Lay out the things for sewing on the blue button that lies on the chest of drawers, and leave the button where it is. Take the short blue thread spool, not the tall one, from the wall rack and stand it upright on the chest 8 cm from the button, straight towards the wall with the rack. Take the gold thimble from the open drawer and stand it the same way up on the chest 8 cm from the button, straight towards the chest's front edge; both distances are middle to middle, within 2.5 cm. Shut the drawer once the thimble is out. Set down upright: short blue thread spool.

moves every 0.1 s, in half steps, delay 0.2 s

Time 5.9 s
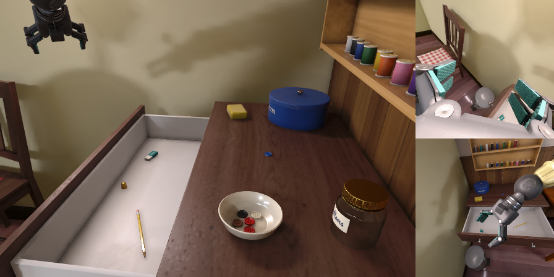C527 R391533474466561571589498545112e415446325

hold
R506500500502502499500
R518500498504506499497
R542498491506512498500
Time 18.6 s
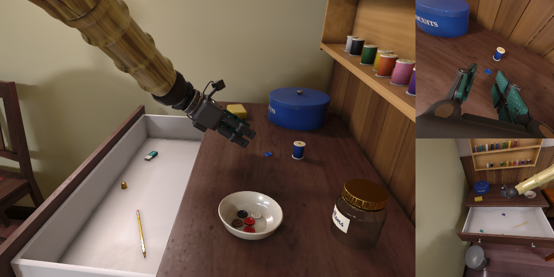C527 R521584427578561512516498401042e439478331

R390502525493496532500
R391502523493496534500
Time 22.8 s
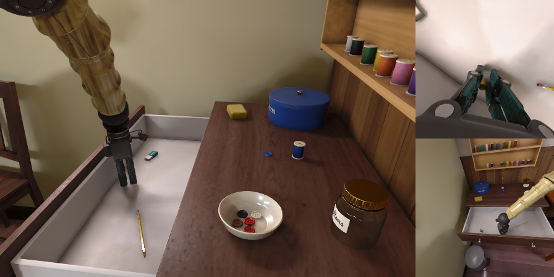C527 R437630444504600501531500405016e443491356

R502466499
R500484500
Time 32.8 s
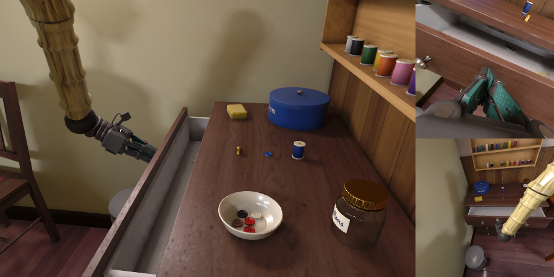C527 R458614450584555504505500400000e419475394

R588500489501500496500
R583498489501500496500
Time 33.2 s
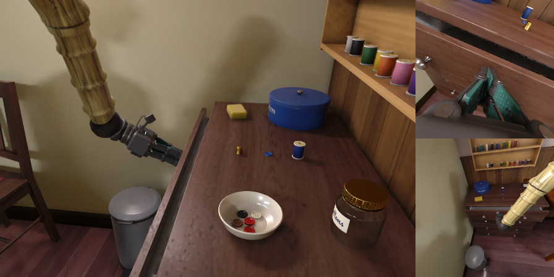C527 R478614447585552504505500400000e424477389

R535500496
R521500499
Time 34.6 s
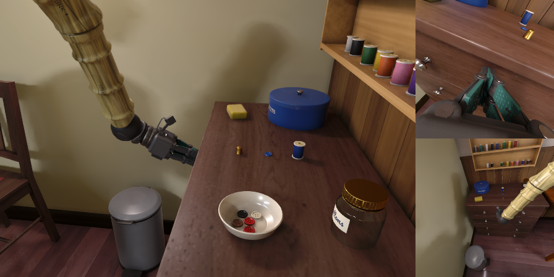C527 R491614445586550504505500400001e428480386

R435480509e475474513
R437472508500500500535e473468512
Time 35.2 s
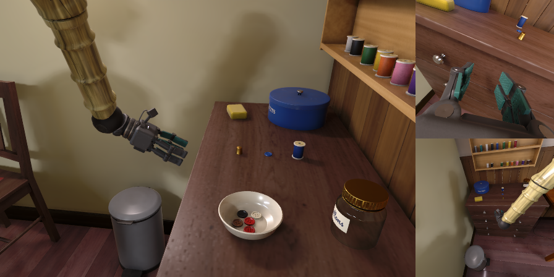C527 R478608447586550504505500400059e422473388

R477472502
R486480503
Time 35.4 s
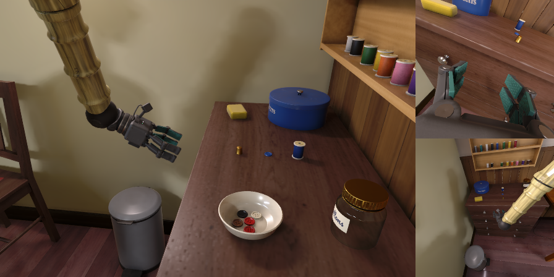C527 R475605447586550504505500400079e419469387

R492492503
R496496501
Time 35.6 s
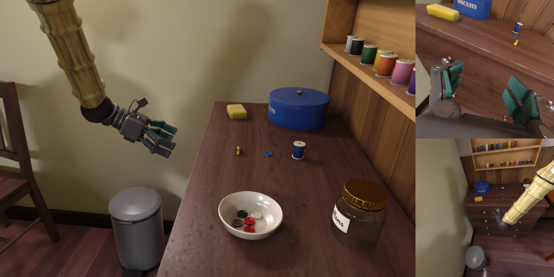C527 R471600448586550504505500400090e418466387

hold
hold
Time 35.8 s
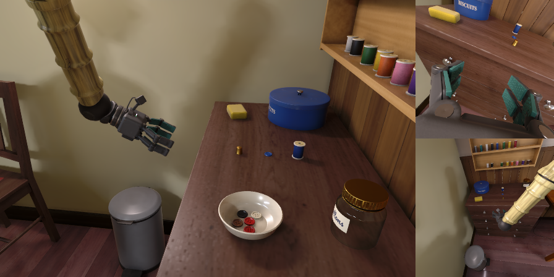C527 R471599448586550504505500400090e417465387

hold
hold
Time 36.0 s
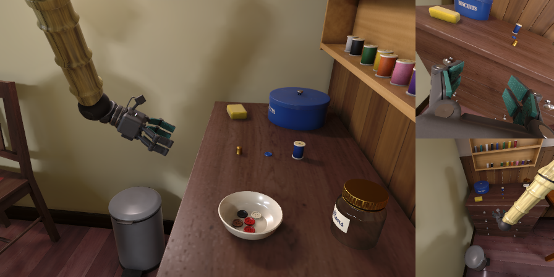C527 R470599448586550504505500400090e417465387

hold
hold
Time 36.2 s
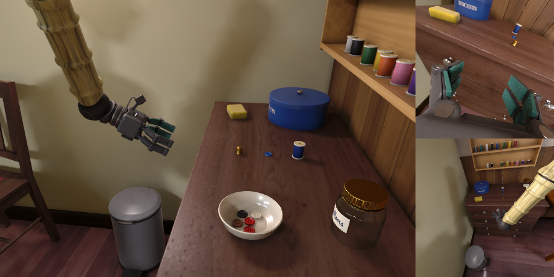C527 R470599448586550504505500400090e417465387

hold
hold
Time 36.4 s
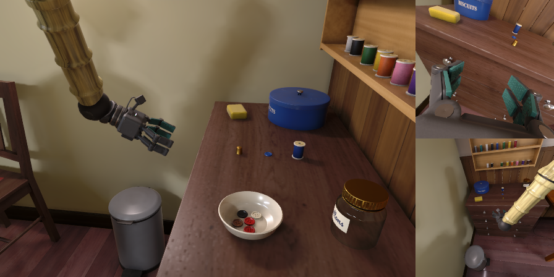C527 R470599448586550504505500400090e417465387

hold
hold
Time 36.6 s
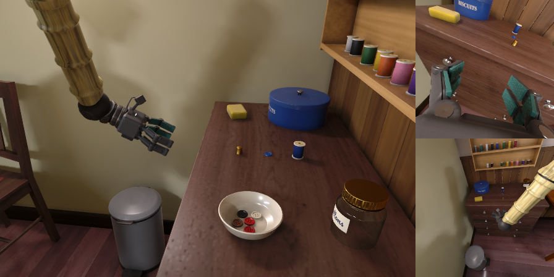C527 R470599448586550504505500400090e417465387

done
